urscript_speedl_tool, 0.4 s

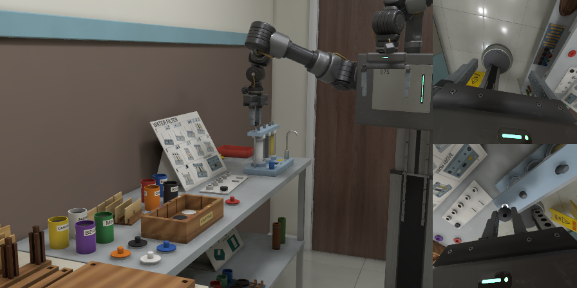R 168 297 2266, 0 100 0, 72 0 69, 27. L 511 121 1604, 0 100 0, -90 0 44, 110. Base. Camera 528, 0 17 99, 100 0 0

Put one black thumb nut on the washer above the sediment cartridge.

speedl(in_tool([0.001, 0.001, 0.004, 0.00, 0.00, 0.00]), a=5) # right
rq_move(255) # right
speedl(in_tool([0.000, 0.000, 0.000, 0.00, 0.00, 0.00]), a=5) # left
rq_move(0) # left
set_base([0.000, 0.000, 0.000])
